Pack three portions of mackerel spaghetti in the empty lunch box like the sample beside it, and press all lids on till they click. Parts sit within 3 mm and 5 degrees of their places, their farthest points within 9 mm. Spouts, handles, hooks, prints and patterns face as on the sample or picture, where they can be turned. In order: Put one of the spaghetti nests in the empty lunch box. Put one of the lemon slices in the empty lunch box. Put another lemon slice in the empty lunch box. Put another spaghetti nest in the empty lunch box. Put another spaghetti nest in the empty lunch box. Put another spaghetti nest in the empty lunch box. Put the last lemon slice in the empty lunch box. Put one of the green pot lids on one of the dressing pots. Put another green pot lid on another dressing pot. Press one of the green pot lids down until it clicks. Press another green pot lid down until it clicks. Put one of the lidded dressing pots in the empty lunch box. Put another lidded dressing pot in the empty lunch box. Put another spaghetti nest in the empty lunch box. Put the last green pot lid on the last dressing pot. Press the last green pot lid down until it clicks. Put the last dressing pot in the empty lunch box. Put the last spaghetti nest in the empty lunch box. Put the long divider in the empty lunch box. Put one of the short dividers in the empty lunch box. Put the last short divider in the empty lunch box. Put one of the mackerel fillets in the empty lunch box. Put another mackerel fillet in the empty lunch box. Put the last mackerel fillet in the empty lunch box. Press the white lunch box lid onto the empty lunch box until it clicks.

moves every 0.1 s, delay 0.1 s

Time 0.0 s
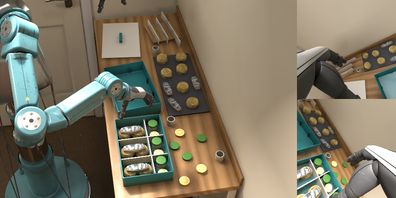C544 R491773517500600500583500555096t515488623i521606624m504606625e416725457 L464734629500600500417500445096t515512623i521394624m504394625e394699669

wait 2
L500502500
Re500503500 L500504500e500510499
R500499500e501505499 L500506500e501515498
R500499500e501506499 L500507500e501515498
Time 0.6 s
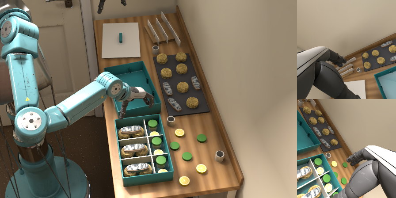C544 R491773517500600500583500555096t515488623i521606624m504606625e416725457 L464735629500600500417500445096t515512623i521394624m504394625e394701668

Re501506499 L500508500e501514499
Re501507499 L500510500e501516499
Re501509499 L500511500e501518498
Re502510500 L500512500e501519498
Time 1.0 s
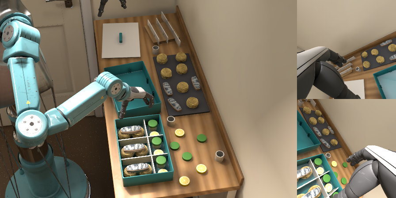C544 R490772517500600500583500555096t515488623i521606624m504606625e416728456 L464739629500600500417500445096t515512623i521394624m504394625e394707668

Re502511500 L500514500e501520499
Re503512499 L500516500e501522499
Re503514499 L500518500e502523499
R500499500e504515500 L500518500e502524499
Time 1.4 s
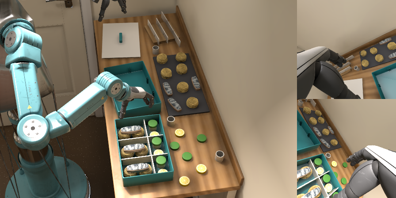C544 R491772517500600500583500555096t515488623i521606624m504606625e417733456 L464745629500600500417500445096t515512623i521394624m504394625e395716667

Re504515500 L500519500e502525499
Re505516500 L500520500e502526498
Re505517500 L500521500e502527499
Re506517501 L501522500e502527499
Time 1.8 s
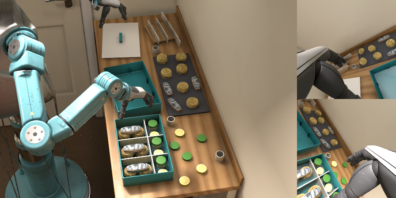C544 R490772517500600500583500555096t515488623i521606624m504606625e418739456 L464754629500600500417500445096t515512623i521394624m504394625e396727667

Re506516501 L500523500e502527499
Re506516501 L500523500e502527499
Re507516501 L500523500e502528499
Re508516501 L500523500e502528499
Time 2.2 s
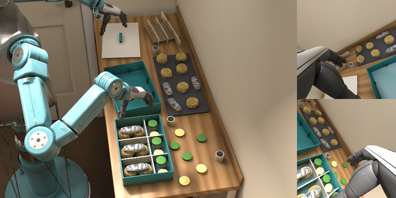C544 R491772517500600500583500555096t515488623i521606624m504606625e421747457 L464764629500600500417500445096t515512623i521394624m504394625e396739666

Re508516501 L500523500e503527499
Re509516502 L500522500e503527499
Re509516502 L500521500e503527499
Re509515502 L500520500e503526499
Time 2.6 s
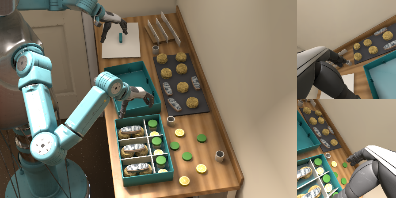C544 R491772517500600500583500555096t515488623i521606624m504606625e424754457 L464774629500600500417500445096t515512623i521394624m504394625e397751666

Re509514502 L500519500e504524499
Re510514502 L500519500e504524499
Re510514502 L500520500e504526499
Re511515503 L500521500e504527499
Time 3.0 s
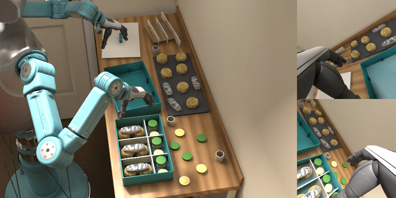C544 R490772517500600500583500555096t515488623i521606624m504606625e428760458 L464782629500600500417500445096t515512623i521394624m504394625e399762666

Re511514503 L500521500e504526499
Re511513503 L500520500e504525499
Re511513503 L500518500e505524499
R500501500e511513503 L500516500e506522500
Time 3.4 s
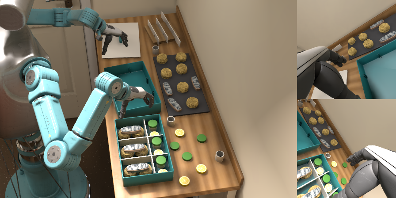C544 R490772517500600500583500555096t515488623i521606624m504606625e433766459 L464791629500600500417500445096t515512623i521394624m504394625e400773666

Re512513504 L500515500e507518503
Re511510503 L500514500e506513505
Re508508503 L500513500e504509505
Re507506502 L500511500e502507504
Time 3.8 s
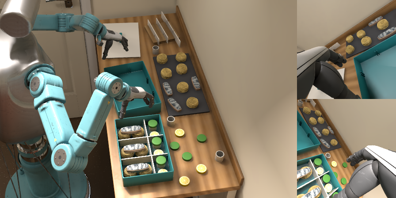C544 R491772517500600500583500555096t515488623i521606624m504606625e438771461 L464797629500600500417500445096t515512623i521394624m504394625e403781667

Re506506502 L500510500e502506504
L500509500e502506503
L500507500e502505502
R500501500 L500505500e501503502
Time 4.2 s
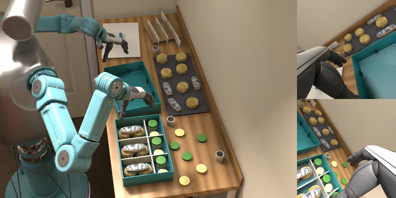C544 R491772517500600500583500555096t515488623i521606624m504606625e440774462 L464801629500600500417500445096t515512623i521394624m504394625e404784668

Le501501501
L500501500
hold
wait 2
R502501501
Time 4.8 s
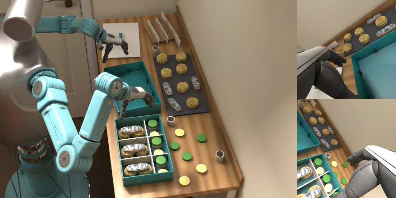C544 R490772517500600500583500555096t515488623i521606624m504606625e441775462 L464802629500600500417500445096t515512623i521394624m504394625e404785669

R504502502501500500500
R506504504502500501500e503503502
R509505505503499501500e506505504
R513506506504499501500e506505504
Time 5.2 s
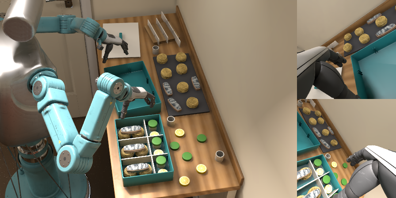C544 R492773518499600501583500555096t515488623i521606624m504606625e442775462 L464802629500600500417500445096t515512623i521394624m504394625e404785669

R515508508504499501500e507505505
R517509510504500502500e508505505
R519510511504500502500e510505506
R521512512504499501500e510507507
